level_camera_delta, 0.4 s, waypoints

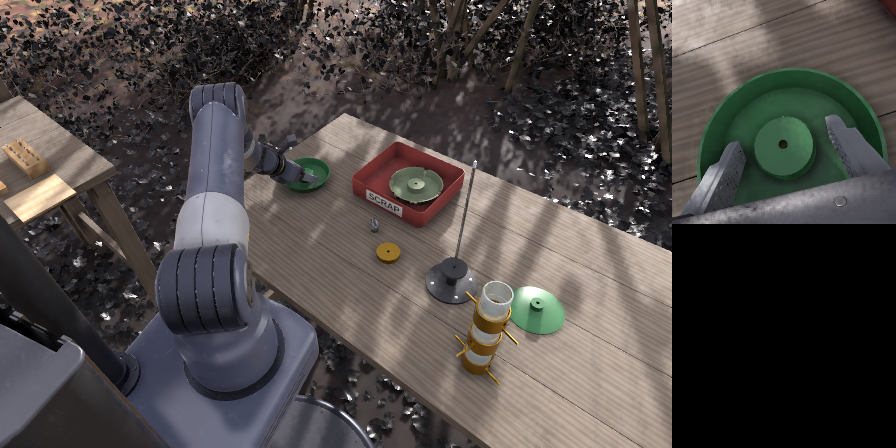R -144 860 1055, 51 69 51, 71 -1 -70, 74. Base. Camera 881, -4 71 70, 100 6 0

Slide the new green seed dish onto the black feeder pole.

R499500500501500500460 B500500500
